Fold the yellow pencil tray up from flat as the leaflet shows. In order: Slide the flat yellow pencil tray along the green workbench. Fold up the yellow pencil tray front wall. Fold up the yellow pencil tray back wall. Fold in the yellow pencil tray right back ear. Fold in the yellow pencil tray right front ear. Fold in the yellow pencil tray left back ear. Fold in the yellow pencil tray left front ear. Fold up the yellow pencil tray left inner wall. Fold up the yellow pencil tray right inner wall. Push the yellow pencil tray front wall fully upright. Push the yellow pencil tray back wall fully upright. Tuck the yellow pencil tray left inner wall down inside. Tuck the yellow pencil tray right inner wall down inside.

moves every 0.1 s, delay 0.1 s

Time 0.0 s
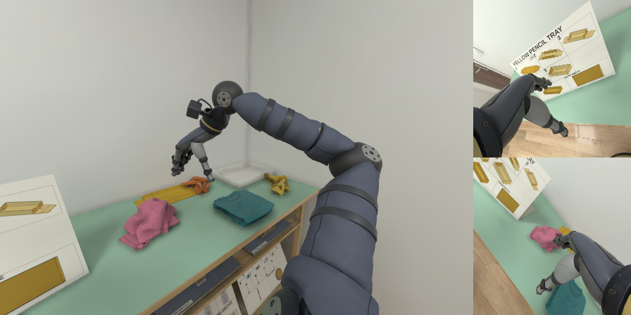C515 R468539358500600500409500541096t515488623i521606624m504606625r487607622l472604602e562526337 L391546286500600500591500459096t515512623i521394624m504394625r487393622l472396602e401526200 E434515

hold
R500499500 L500499500
R500496500e500496500 L500496500e500496500
R500491500e500491500 L500491500e500491500
R500487499e500487500 L500487499e500487500
R500484499e500484500 L500484499e500484500
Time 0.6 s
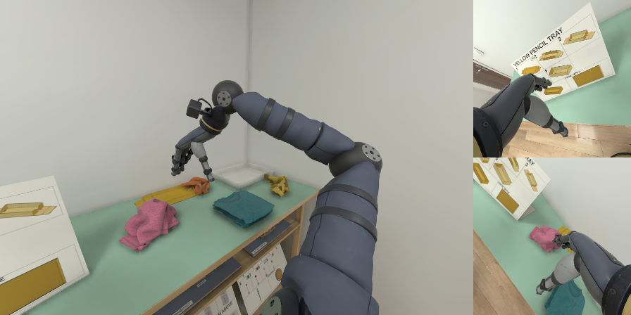C515 R468539358500600500409500541096t515488623i521606624m504606625r487607622l472604602e562525336 L391546286500600500591500459096t515512623i521394624m504394625r487393622l472396602e401525200 E434515

R500481500e500481500 L500481500e500481500
R500477500e499478500 L500477500e501479501
R500475500e499477499 L500475500e501478501
R500477499e499478499 L500476500e501478500
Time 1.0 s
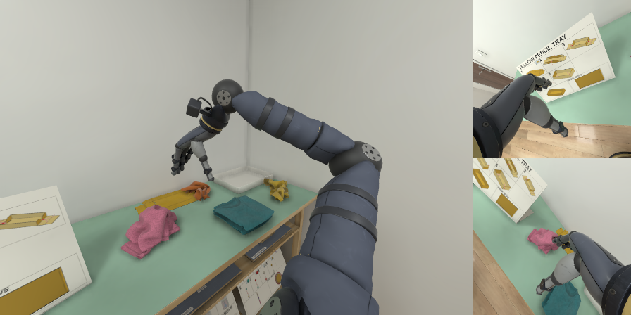C515 R468539358500600500409500541096t515488623i521606624m504606625r487607622l472604602e562525336 L391545286500600500591500459096t515512623i521394624m504394625r487393622l472396602e402525200 E434515

R500479499e500480500 L500479500e500479500
R500479500e500480500 L500479500e500479500
R500480500e500480500 L500481500e500480500
R500480500e500480500 L501481499e500481500
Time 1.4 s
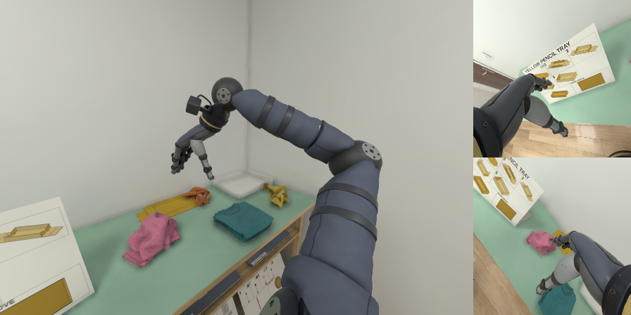C515 R468538357500600500409500541096t515488623i521606624m504606625r487607622l472604602e561524336 L391544286500600500591500459096t515512623i521394624m504394625r487393622l472396602e402525201 E434515

R500481500e500481500 L500481499e499481500
R500480500e500480500 L500480500e500480500
R500480500e500481500 L500480500e500480500
R500481500e500481500 L500481500e500481500
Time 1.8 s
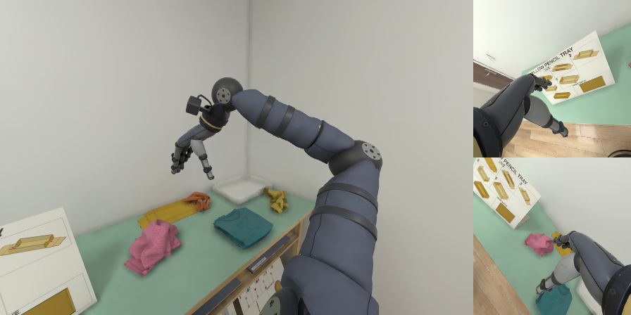C515 R468538358500600500409500541096t515488623i521606624m504606625r487607622l472604602e561524336 L391544286500600500591500459096t515512623i521394624m504394625r487393622l472396602e402525201 E434515

R500481499e501481500 L500481500e500481500
R500479499e500480500 L500480500e500480500
R500480500e500480500 L500480499e500480500
R500481500e500481500 L500481499e500481500
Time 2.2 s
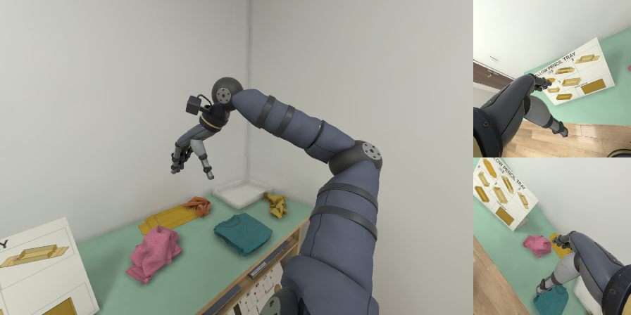C515 R468538357500600500409500541096t515488623i521606624m504606625r487607622l472604602e561524336 L391544286500600500591500459096t515512623i521394624m504394625r487393622l472396602e402525201 E434515

R501481500e500482500 L500481500e500481500
R500482500e501482500 L500481500e500481500
R500481500e500481500 L500480500e500481500
R500481499e500481500 L500481500e500481500
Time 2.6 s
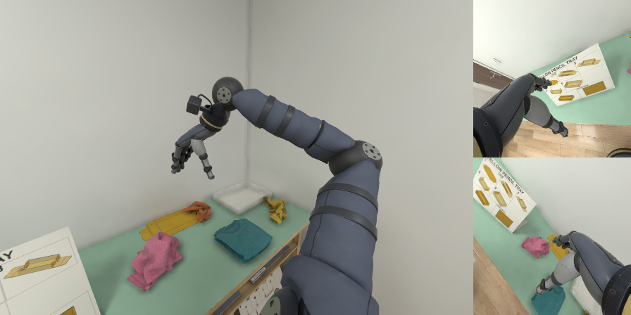C515 R468538358500600500409500541096t515488623i521606624m504606625r487607622l472604602e561524336 L391544286500600500591500459096t515512623i521394624m504394625r487393622l472396602e402525200 E434515

R500480499e500481500 L500481500e500481500
R500481500e500481500 L500482500e499481500
R500480500e500480500 L500480499e499480500
R500479500e500480500 L500479499e500479500
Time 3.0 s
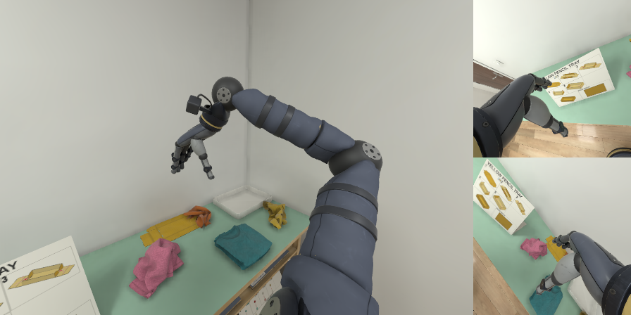C515 R468538358500600500409500541096t515488623i521606624m504606625r487607622l472604602e561524336 L391544286500600500591500459096t515512623i521394624m504394625r487393622l472396602e402525201 E434515

R500480500e500480500 L500480500e500480500
R500480499e500480500 L500480500e500480500
R500480499e500480500 L500480500e500480500
R500480500e500480500 L500480500e500480500
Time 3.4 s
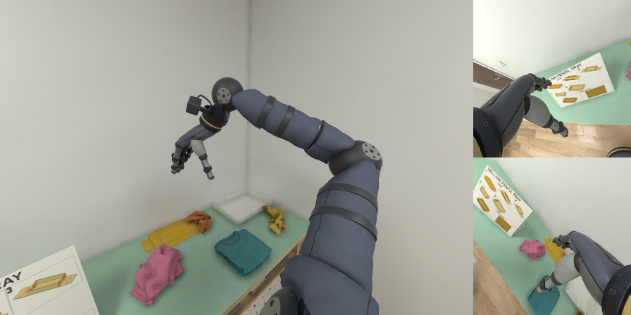C515 R468538357500600500409500541096t515488623i521606624m504606625r487607622l472604602e561525336 L391544286500600500591500459096t515512623i521394624m504394625r487393622l472396602e402525201 E434515

R500482500e501481500 L500482500e499481500
R500485500e502483501 L500485500e498482499
R500489500e501487501 L500489499e498486499
R500493500e500493501 L500493499e499493499
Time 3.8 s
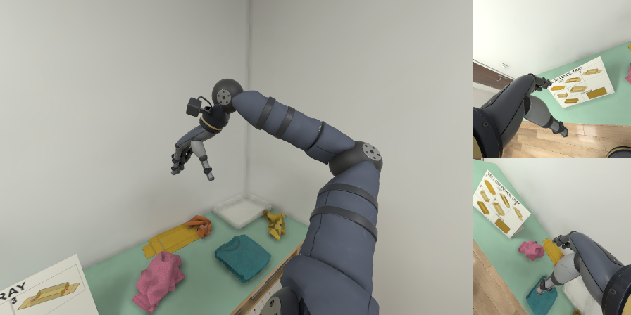C515 R468539358500600500409500541096t515488623i521606624m504606625r487607622l472604602e562525336 L391545286500600500591500459096t515512623i521394624m504394625r487393622l472396602e401525200 E434515

Le500498500
hold
hold
hold
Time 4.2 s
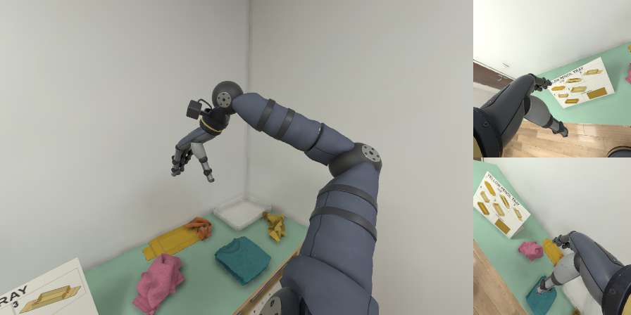C515 R468540358500600500409500541096t515488623i521606624m504606625r487607622l472604602e562526337 L391546286500600500591500459096t515512623i521394624m504394625r487393622l472396602e401526200 E434515

E502501
E516510
E542526
E575546
E605564
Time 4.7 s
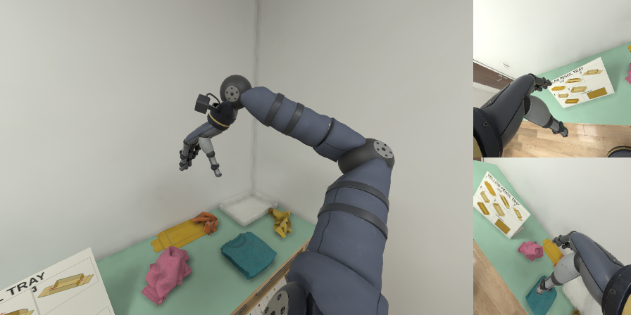C517 R477538359500600500412500547096t515488623i521606624m504606625r487607622l472604602e569525332 L395545293500600500588500453096t515512623i521394624m504394625r487393622l472396602e400525207 E438517

E629578
E641586
E642587
E630580
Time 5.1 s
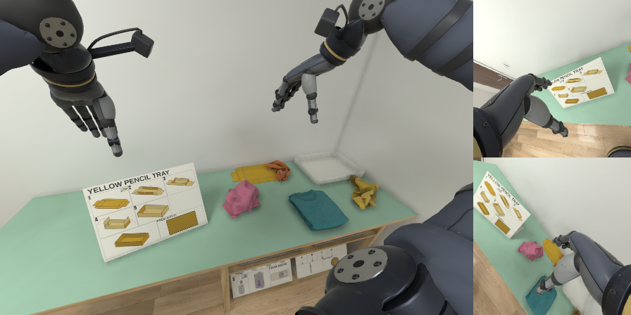C535 R546531354500600500446500584096t515488623i521606624m504606625r487607622l472604602e612517285 L442538336500600500554500416096t515512623i521394624m504394625r487393622l472396602e403517259 E467535

E608566
E576546
hold
hold
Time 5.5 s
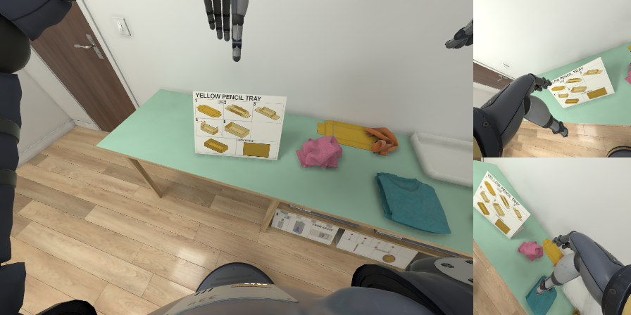C553 R601525319500600500494500600096t515488623i521606624m504606625r487607622l472604602e626511226 L502531354500600500506500400096t515512623i521394624m504394625r487393622l472396602e431511305 E496553

hold
hold
hold
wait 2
B501500497
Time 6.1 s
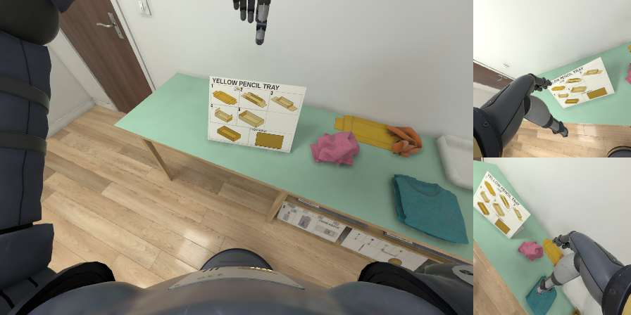C555 R606524313500600500500500600096t515488623i521606624m504606625r487607622l472604602e625510219 L509530354500600500499500400096t515512623i521394624m504394625r487393622l472396602e435510310 E500555

B507500487
B515500472
R501501502 L502501503 B523499456
R503502503 L503502504 B529499444
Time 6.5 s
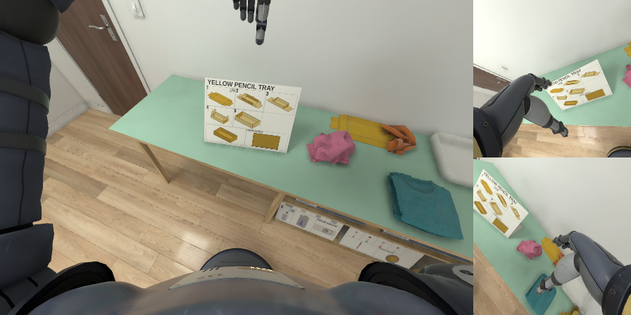C555 R606524313500600500500500600096t515488623i521606624m504606625r487607622l472604602e626510220 L509530354500600500499500400096t515512623i521394624m504394625r487393622l472396602e436510311 E500555

B534498437
B535498433
L501500499 B534498435
B531498442
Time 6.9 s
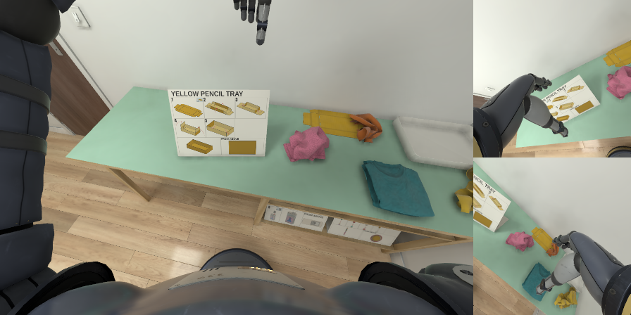C555 R607524312500600500500500600096t515488623i521606624m504606625r487607622l472604602e625510218 L510531354500600500499500400096t515512623i521394624m504394625r487393622l472396602e436510310 E500555

B526499452
B518499466
B510500481
R497498497 L497498497 B505500498
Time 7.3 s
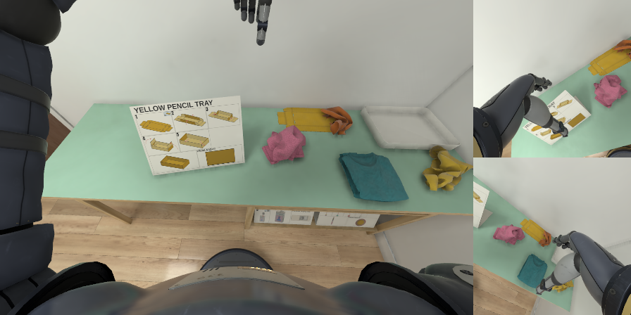C555 R607524312500600500500500600096t515488623i521606624m504606625r487607622l472604602e625510218 L510531354500600500499500400096t515512623i521394624m504394625r487393622l472396602e435510309 E500555

R497498497 B506500516
B512500532
R497501505 L497501504 B519501545
L497503507 B525501556
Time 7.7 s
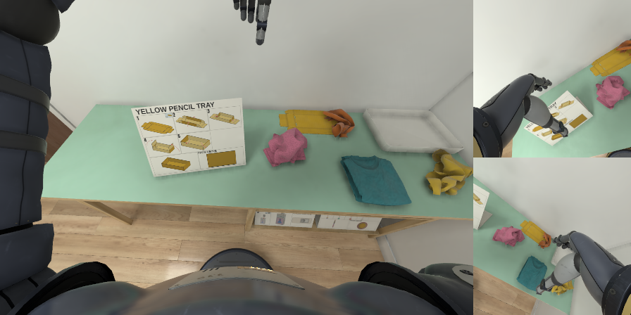C555 R606524313500600501500499600096t515488623i521606624m504606625r487607622l472604602e625510221 L510530354500600501499501400096t515512623i521394624m504394625r487393622l472396602e435510312 E500555

B529501564
B530502568
B530502570
R497498498 B529502565
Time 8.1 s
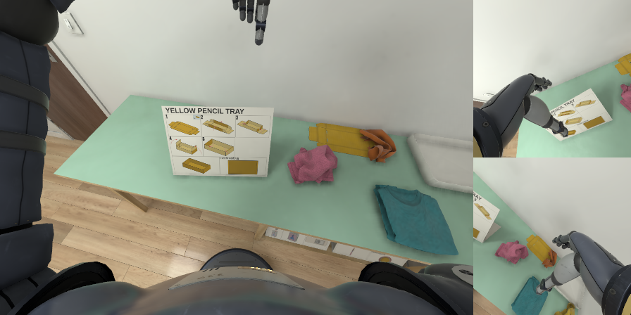C555 R606524313500600500500500600096t515488623i521606624m504606625r487607622l472604602e625510218 L509531354500600500500500400096t515512623i521394624m504394625r487393622l472396602e435510309 E500555

B526501557
R501500499 B521501547
B515501535
B508500519
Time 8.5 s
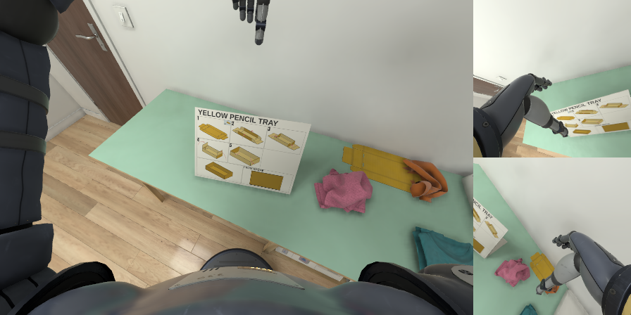C555 R606524313500600500500500600096t515488623i521606624m504606625r487607622l472604602e625510218 L509531354500600500499500400096t515512623i521394624m504394625r487393622l472396602e435510309 E500555

L501498495
R502499494 L502498495
hold
L501500501
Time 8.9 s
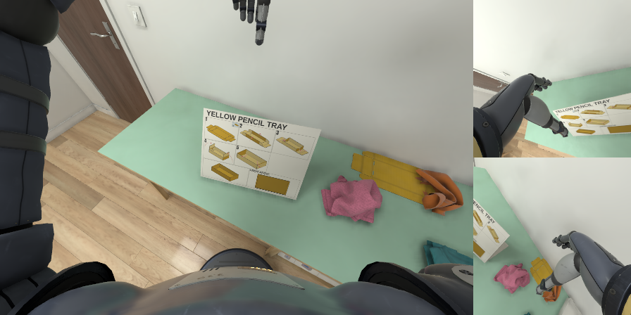C555 R606524313500600500500500600096t515488623i521606624m504606625r487607622l472604602e625510219 L509530354500600500499500400096t515512623i521394624m504394625r487393622l472396602e436510310 E500555

hold
hold
hold
hold
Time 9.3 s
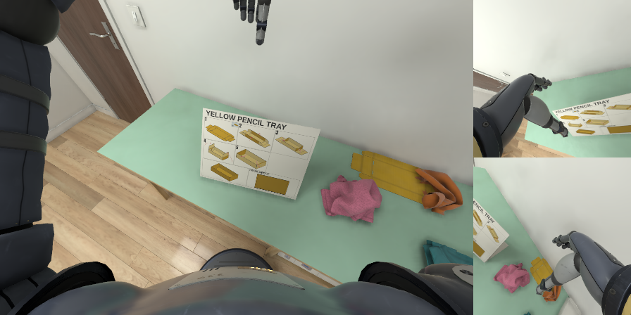C555 R607524313500600500500500600096t515488623i521606624m504606625r487607622l472604602e625510218 L510531354500600500499500400096t515512623i521394624m504394625r487393622l472396602e436510310 E500555

R500499499
hold
R500500501m500499500
Ri498500500m500488501r500494501l500499500
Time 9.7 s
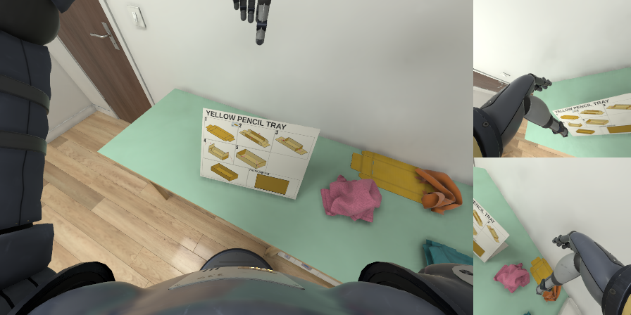C555 R606524313500600500500500600096t515488623i521606624m504606625r487607622l472604602e625510219 L509530354500600500499500400096t515512623i521394624m504394625r487393622l472396602e435510310 E500555

Ri496500500m500457488r500467498l502482507
R500500499i495500500m502443464r502439474l505451500
Rm502458455r502447453l507438474
Ri498500500m502482467r504472453l505458452
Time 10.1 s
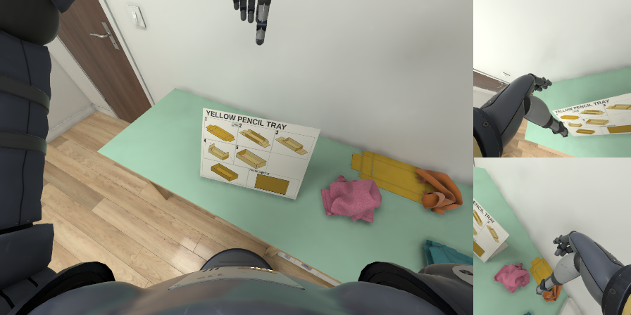C555 R607524313500600500500500600080t515488623i517606624m504561611r486567616l473580609e625510219 L510530354500600500499500400096t515512623i521394624m504394625r487393622l472396602e436510310 E500555

Rl503486463
Rm500498493r500499492l500502484
Rm500500496r500500498l500501496
R501510500500501500500r500500498l500501497
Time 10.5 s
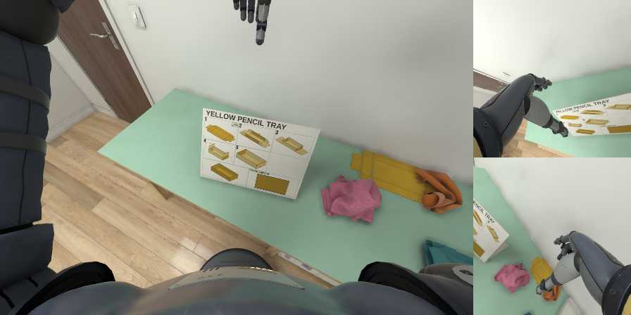C555 R607524313500600500500500600071t515488623i515605624m506543577r490539570l478538563e625510219 L509530354500600500499500400096t515512623i521394624m504394625r487393622l472396602e436510310 E500555

R505531502500503500500r500501496l501500497
R508547504500505500500
R509553505500506500500e506519492
R509553504500506500500e502512489
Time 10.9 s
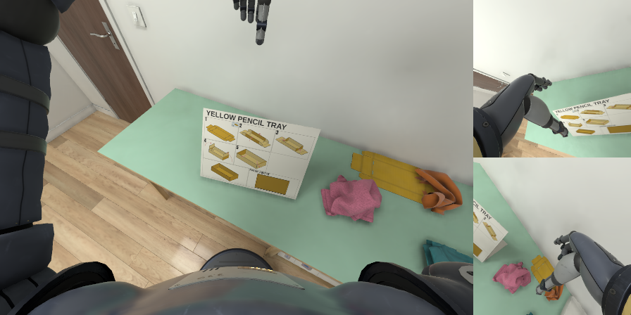C555 R609536314500600500505500600072t515488623i515606624m506543575r490540566l479539560e629517218 L510530354500600500499500400096t515512623i521394624m504394625r487393622l472396602e436510310 E500555

R508551503500506500500
R507551503500506499500
R508551504500506499500
R509551505500506500500
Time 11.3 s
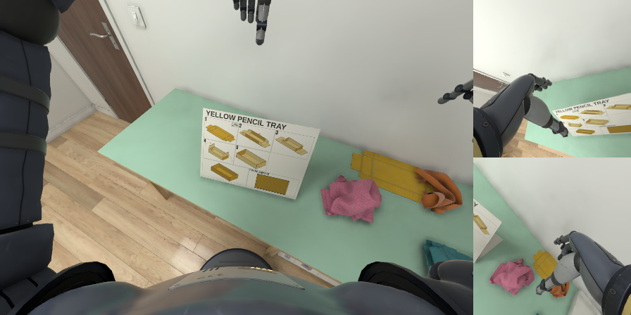C555 R612560315500600500514500599072t515488623i515606624m506543575r490540566l479539559e629521214 L510530354500600500499500400096t515512623i521394624m504394625r487393622l472396602e436510310 E500555

R511551506500505500500
R514551508501505500500
R516549509501506499500
R518547510500506499500
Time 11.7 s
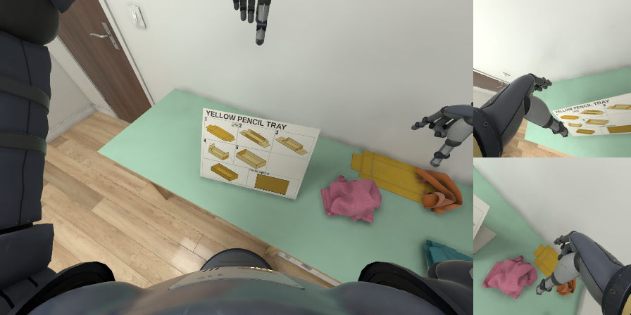C555 R617583318499600500522500598072t515488623i515606624m506543575r490540566l479539559e630523216 L509530354500600500499500400096t515512623i521394624m504394625r487393622l472396602e435510310 E500555

R521546513500506500500
R525544516500506500500
R528542517500506499500
R530538519501506499500
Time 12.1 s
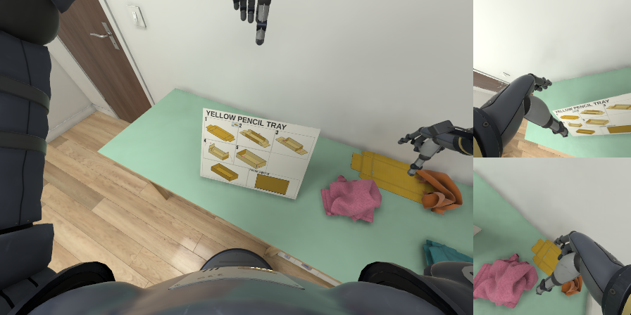C555 R627603324499600499531501595072t515488623i515606624m506543575r490540566l479539559e634530225 L509530354500600500499500400096t515512623i521394624m504394625r487393622l472396602e436510310 E500555

R533534521501506499500
R536531523500506499500
R537530524500506500500
R537529525501506500500
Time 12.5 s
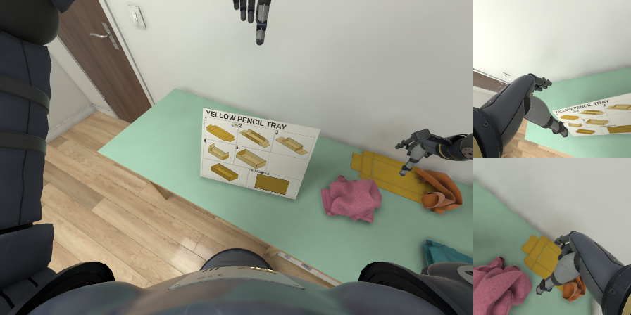C555 R641620333500600499539501592072t515488623i515606624m506543575r490540566l479539559e637542235 L510530354500600500499500400096t515512623i521394624m504394625r487393622l472396602e435510310 E500555

R536530525501506499500
R534532524500505499500
R531535523500503499500
R525539522
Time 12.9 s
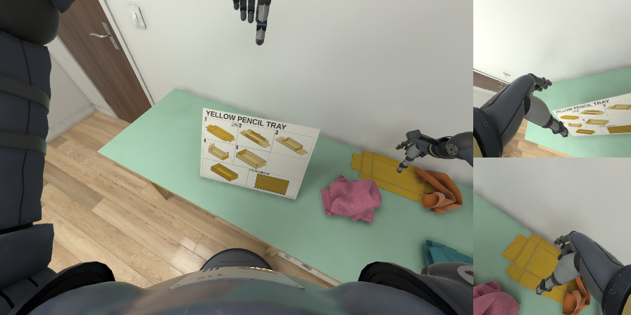C555 R657634343499600499546501589072t515488623i515606624m506543575r490540566l479539559e636559247 L509530354500600500499500400096t515512623i521394624m504394625r487393622l472396602e435510310 E500555

R517544520
R510538514
R504518507
R501502502
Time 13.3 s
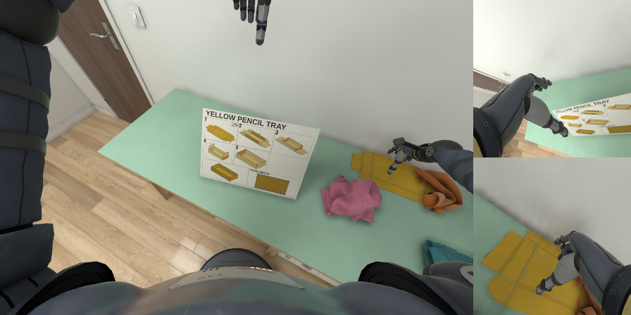C555 R665652351499600499547501588072t515488623i515606624m506543575r490540566l479539559e629574259 L509531354500600500499500400096t515512623i521394624m504394625r487393622l472396602e435510310 E500555

hold
hold
hold
hold
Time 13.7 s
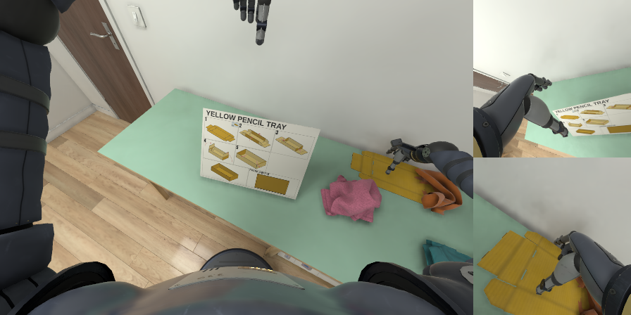C555 R665653352500600500547500588072t515488623i515606624m506543575r490540566l479539559e629575261 L510530354500600500499500400096t515512623i521394624m504394625r487393622l472396602e436510310 E500555

R501500501
hold
hold
hold
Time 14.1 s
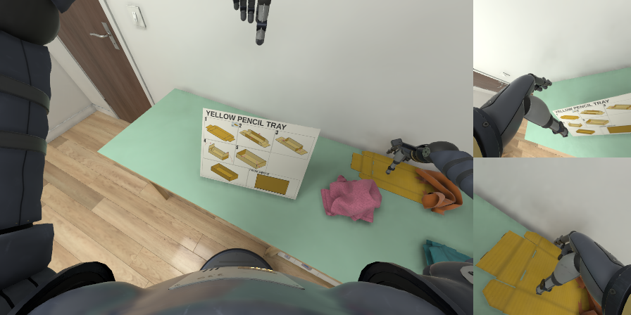C555 R665653352500600500547500588072t515488623i515606624m506543575r490540566l479539559e629575261 L509530354500600500499500400096t515512623i521394624m504394625r487393622l472396602e435510310 E500555

hold
R501513500
R503525501
R502525501
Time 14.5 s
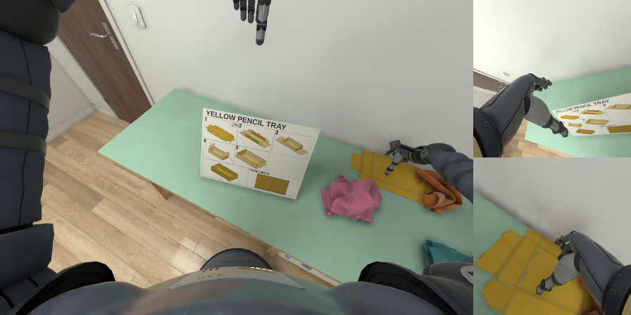C555 R666657352500600500547500588072t515488623i515606624m506543575r490540566l479539559e628577262 L510530354500600500499500400096t515512623i521394624m504394625r487393622l472396602e436510310 E500555

R501517500
R500512499
R500508500
R499504500
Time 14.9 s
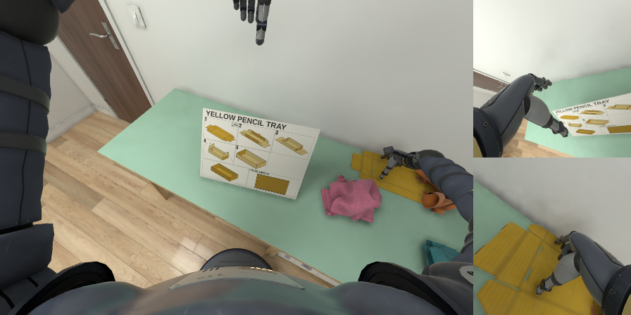C555 R666664352500600500547500588072t515487623i515606624m506543575r490540566l479539559e624582265 L509530354500600500499500400096t515512623i521394624m504394625r487393622l472396602e435510310 E500555

hold
R500503500
hold
R500504500
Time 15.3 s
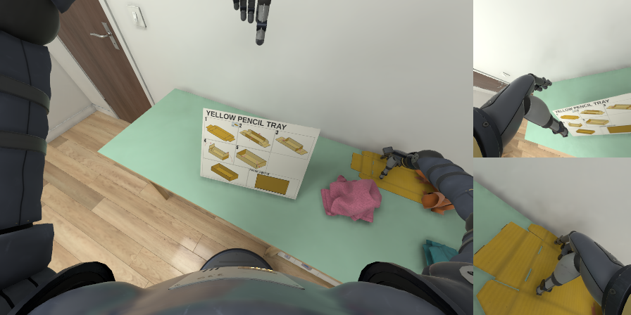C555 R666664353500600500547500588073t515487623i515606624m506543575r490540566l479539559e624583266 L510530354500600500499500400096t515512623i521394624m504394625r487393622l472396602e436510310 E500555

R498506500
R497509501
R495510502t501502501
R493509503t502503501
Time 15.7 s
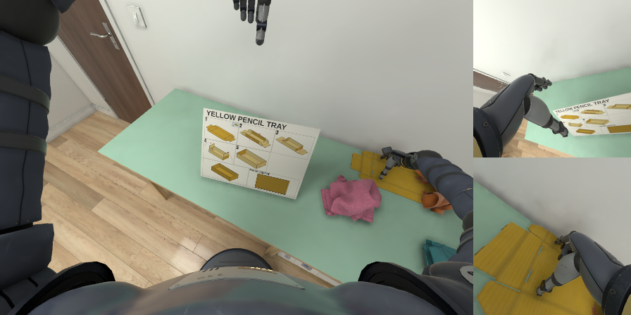C555 R666664353501600500548499588074t513486622i514606624m506543575r490540566l479539559e624583267 L510530354500600500499500400096t515512623i521394624m504394625r487393622l472396602e436510311 E500555

R491509504i502500500
R489509504t505503501
R491509503t507503502
Rt508504502i504499501
